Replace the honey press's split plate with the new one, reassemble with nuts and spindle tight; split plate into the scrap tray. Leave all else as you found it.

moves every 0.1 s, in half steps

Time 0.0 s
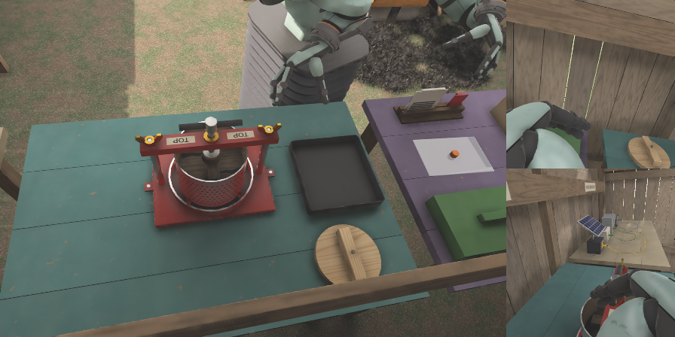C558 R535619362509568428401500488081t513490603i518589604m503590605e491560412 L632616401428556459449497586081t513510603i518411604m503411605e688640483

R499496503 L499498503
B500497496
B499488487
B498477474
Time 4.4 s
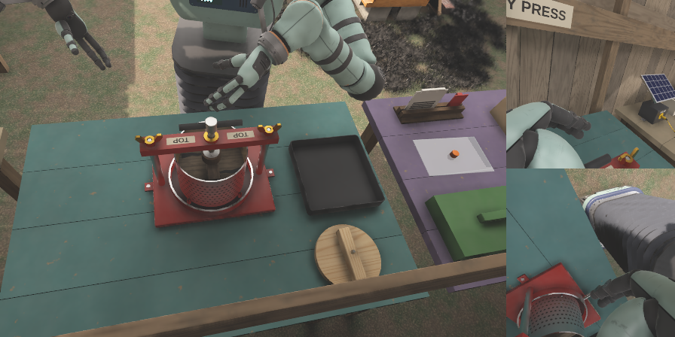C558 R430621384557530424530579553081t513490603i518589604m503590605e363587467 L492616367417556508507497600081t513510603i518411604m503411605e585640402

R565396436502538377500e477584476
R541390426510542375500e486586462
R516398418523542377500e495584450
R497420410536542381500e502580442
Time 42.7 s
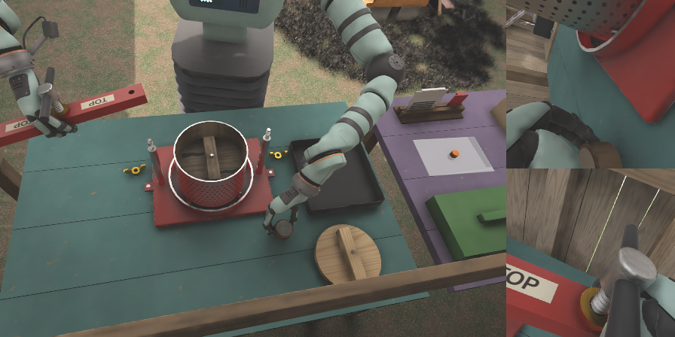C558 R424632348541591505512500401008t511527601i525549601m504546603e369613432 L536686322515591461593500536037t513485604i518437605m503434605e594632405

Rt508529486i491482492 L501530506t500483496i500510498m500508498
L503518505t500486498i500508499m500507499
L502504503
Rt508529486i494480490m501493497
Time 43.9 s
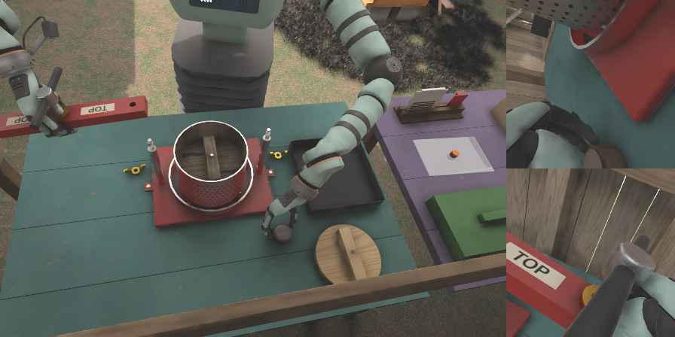C558 R424632348541591505512500401008t516528601i518552603m504544603e369613432 L536687322515591461593500536043t513489605i518435605m503431606e593634405

L503442505i500496500
L502420503m500501500
Rt501527487 L502406503
L502398503m501501500
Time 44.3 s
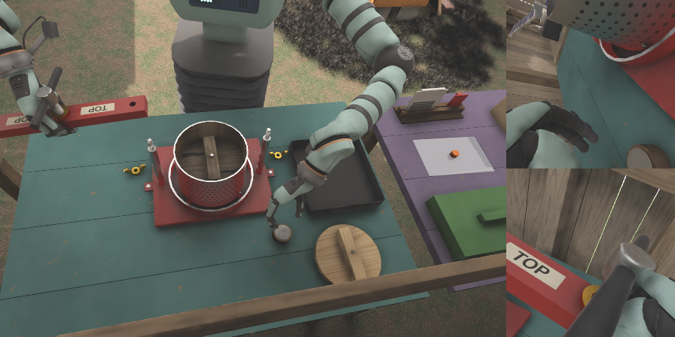C558 R424632348541591505512500401008t516528602i518552603m504544603e369613432 L536670322515591460593500536047t513491605i518432605m503431606e596626404

L500394504t500499500
L500390504
L494392510499502503500
L479400523
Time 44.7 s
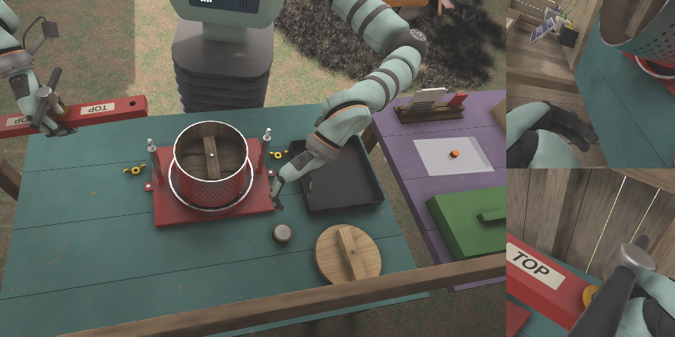C558 R424632348541591505512500401008t516528602i518552603m504544603e369613432 L534647324514591460594501535046t513490605i518432605m504431606e598615403

L462418539498506505500
L444442555498510508500
Rt500527487 L431466564499510510500
L424486568497512511500
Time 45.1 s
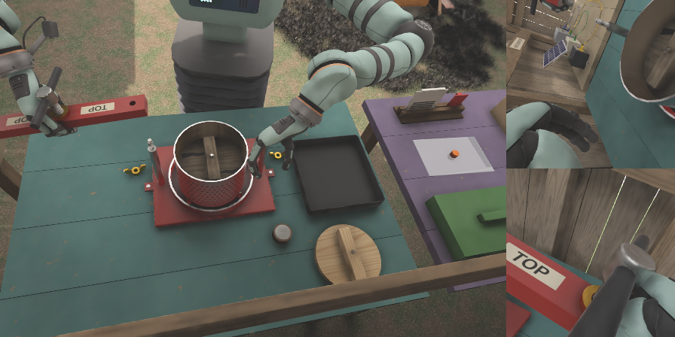C558 R424632348541591505512500401008t515528601i518552603m503544603e369613432 L520637335506590458596507529046t513490605i518432605m504431606e598609403

L422496569497512511500e488504491
L423498571497512511500
L423500571499512510500
L425502570499512510500
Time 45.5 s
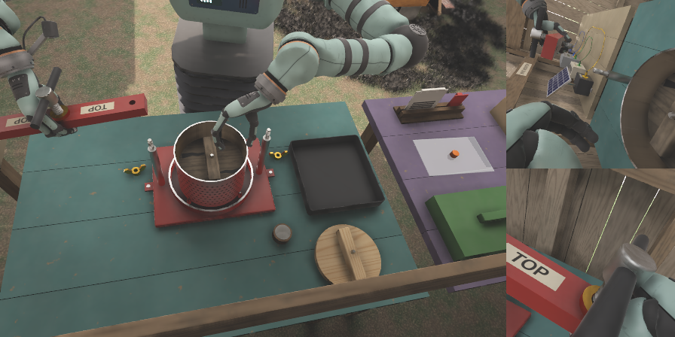C558 R424632348541591505512500401008t515528601i518552603m503544603e369613432 L502637350496590456597514520046t513490605i518432605m504431606e595610401

L434522562499512510500
L448554550498508508500
L468578534498506505500
L490592515
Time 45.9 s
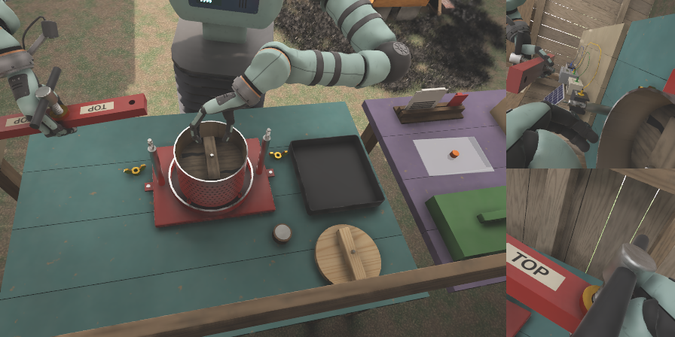C558 R424632348541591505512500401008t515528601i518552603m503544603e369613432 L491651358489589455597519514046t513490605i518431605m504431606e590620399

L501586506
L503566505
L505546504
Rt500527487m501495499 L503534505
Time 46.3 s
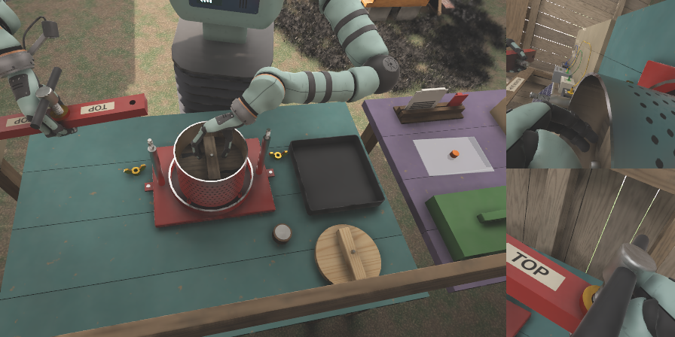C558 R424632348541591505512500401008t515528601i518552603m503544603e369613432 L492665358489589455597519514046t513490605i518431605m504431606e589631401

L502522503
L504508503
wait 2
L502496503
Lt500495500i500505500m500505500
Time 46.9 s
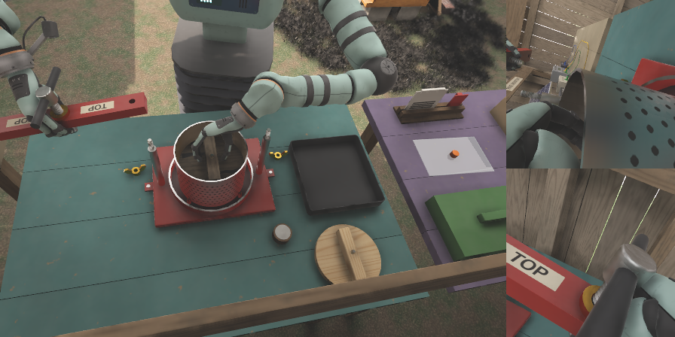C558 R424632348541591505512500401008t514528601i519552603m504545603e369613432 L492668358489589455597519514046t513490605i518431605m504431606e589633402

hold
Li500505500m500505500
Rt499527487m500496499 Lt500496500i500505500m500506500
Lt500496500i500506500m500506500
